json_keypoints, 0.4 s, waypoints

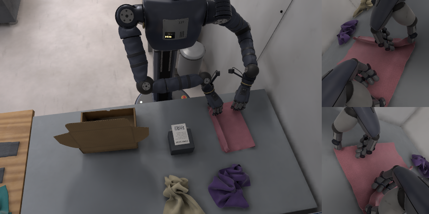R 376 214 26, 0 0 -100, 80 60 0, 36, tips 15 22 124, 21 72 125, 4 72 125, -13 73 122, -28 75 110. L 365 342 26, 0 0 -100, -88 48 0, 36, tips 15 -21 124, 21 -72 125, 4 -72 125, -13 -73 122, -28 -74 109. Base. Camera 987 -211 1196, -49 9 -87, 14 99 3
{"right": {"points": [375.9, 214.0, 145.6, 354.0, 196.8, 25.6, 398.4, 230.3, 25.6], "thumb": [15.0, 21.7, 124.1], "index": [20.8, 72.1, 125.5], "middle": [3.7, 72.4, 125.1], "ring": [-12.6, 72.5, 121.6], "little": [-27.8, 74.7, 109.5]}, "left": {"points": [365.4, 341.9, 145.7, 340.2, 355.3, 25.8, 389.5, 328.5, 25.6], "thumb": [14.9, -21.2, 124.2], "index": [21.1, -72.5, 124.9], "middle": [4.5, -72.1, 125.0], "ring": [-12.7, -72.6, 121.9], "little": [-27.8, -74.5, 109.1]}, "base": [0.0, 0.0, 0.000]}

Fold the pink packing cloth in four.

{"right": {"points": [375.1, 213.9, 136.2, 353.4, 196.8, 16.1, 397.8, 230.3, 16.2], "thumb": [15.0, 21.2, 124.1], "index": [20.9, 72.5, 125.2], "middle": [4.1, 73.2, 125.6], "ring": [-12.4, 71.8, 121.4], "little": [-27.7, 74.7, 109.5]}, "left": {"points": [364.8, 341.0, 136.9, 339.7, 354.5, 17.0, 389.1, 327.5, 16.8], "thumb": [14.8, -21.3, 124.2], "index": [20.9, -73.1, 125.3], "middle": [4.3, -72.0, 124.8], "ring": [-12.6, -72.8, 121.9], "little": [-27.8, -74.5, 109.0]}}
